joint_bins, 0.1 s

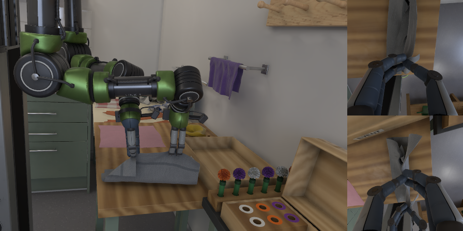R joints 7 -9 105 43 -95 94, 413 -177 120, 0 6 -100, -10 -99 -6, 0, tips 0 -6 142, 12 4 144, -12 5 145. L joints -58 -4 98 21 -59 135, 292 -159 106, 13 -2 -99, -10 -99 0, 0, tips 0 4 142, 12 -6 145, -12 -6 145. Torso joints 754. Camera 199 -919 455, 25 93 -28, 97 -23 10

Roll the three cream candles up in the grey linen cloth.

128 128 128 128 128 128 0 128 128 128 128 128 128 128 128 128 128 128 128 128 128 128 0 128 128 128 128 128 128 128 128 128 128
